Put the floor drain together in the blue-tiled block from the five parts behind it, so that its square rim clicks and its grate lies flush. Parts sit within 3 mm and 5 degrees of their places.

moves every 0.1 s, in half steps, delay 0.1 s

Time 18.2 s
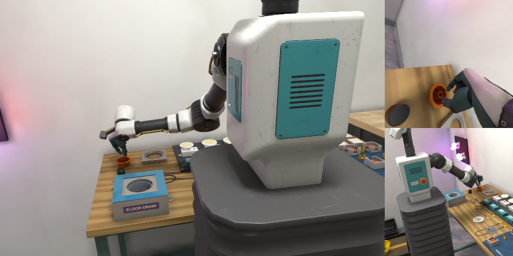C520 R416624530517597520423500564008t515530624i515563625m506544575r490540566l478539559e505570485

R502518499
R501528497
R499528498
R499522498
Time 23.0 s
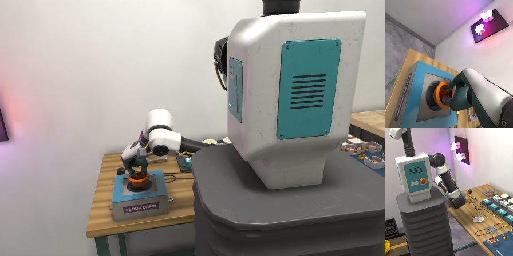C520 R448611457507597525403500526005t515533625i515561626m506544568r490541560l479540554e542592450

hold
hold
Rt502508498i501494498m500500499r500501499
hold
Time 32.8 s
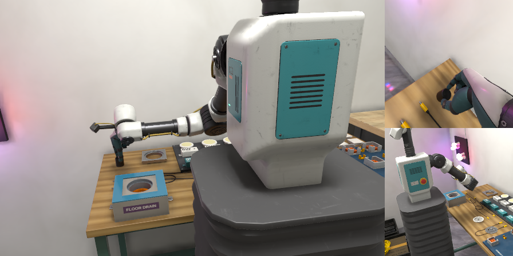C520 R419614505498600503451497587016t515526625i515569625m507544570r490540562l478539556e514574484

R535454443499492498500
R547478418499490498500
R557492402500490500500
R562498395500490500500
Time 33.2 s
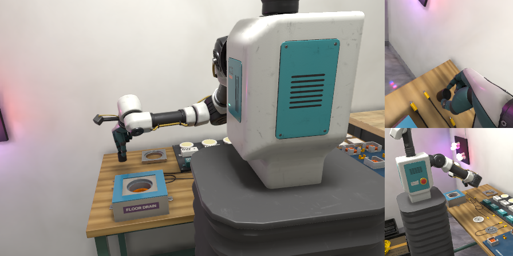C520 R427606493498600503446497584016t515526625i515569625m507544570r490540562l478539556e519567491

R562500395500492500500
R562498395499490498500
R560500396499490498500
R553498404500492500500
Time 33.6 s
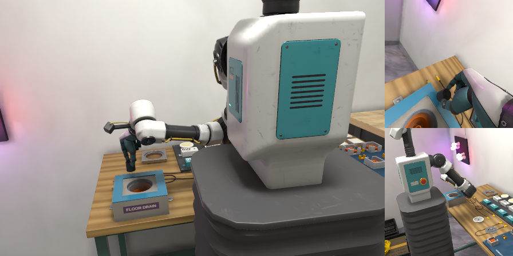C520 R439606473498600502441497581016t515526625i515569625m507544570r490540562l478539556e528582476

R545500418500494500500
R531508443499494498500
R520518465
R508518485500496500500
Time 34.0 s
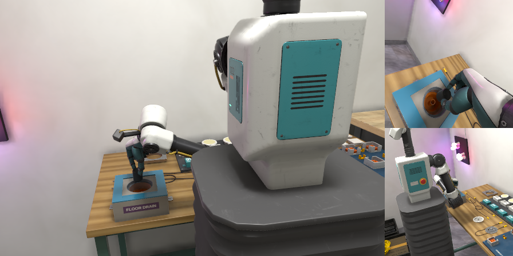C520 R447607459498600502437497578016t515526625i515569625m507544570r490540562l478539556e535594447

R501512493500498500500
R500506496
hold
hold
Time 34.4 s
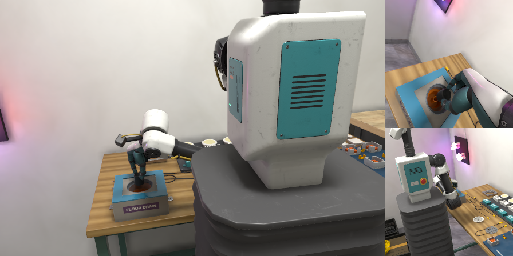C520 R448610458498600502437497577016t515526625i515569625m507544570r490540562l478539556e538595443

hold
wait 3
R497498499
hold
hold
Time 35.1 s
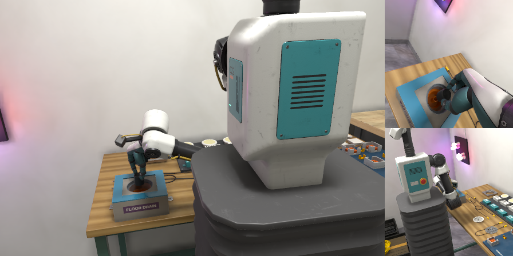C520 R448610458498600502437497577016t515526625i515569625m507544570r490540562l478539556e538595443

hold
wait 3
R500508496
R500520496
R500538496
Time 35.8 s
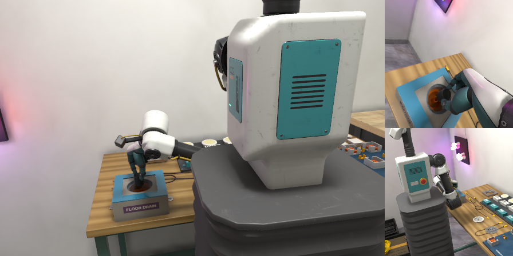C520 R448611458498600502437497577016t515526625i515569625m507544570r490540562l478539556e538595443

R500552496
R501552497
R501544497
R499532498
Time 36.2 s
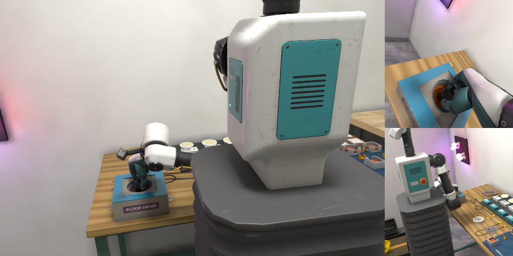C520 R448621458498600502437497577016t515526625i515569625m507544570r490540562l478539556e542594441

R499526498
R499518498
R499510498
hold
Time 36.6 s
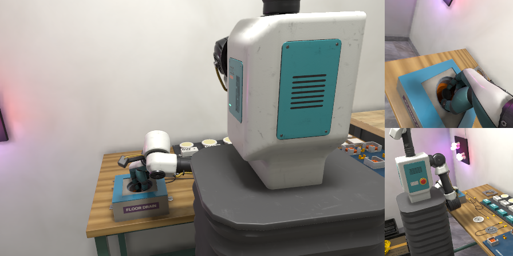C520 R448626458498600502437497577015t515526625i515568625m507544570r490540562l478539556e544594441

hold
Rt501503499i500498500r500501499
Rt500501500i500499500r500500499
Rt500499500i500501500r500500501
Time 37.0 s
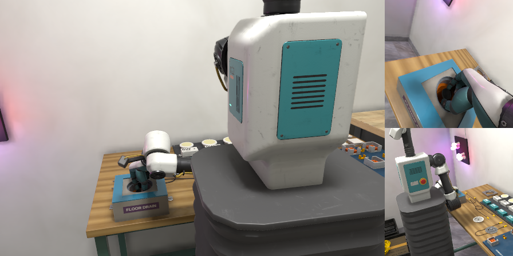C520 R448626458498600502437497577015t515526624i515569625m507544570r490541562l478539556e544594441

Rt500498500i500502500r500500501
Rt500498500
hold
hold
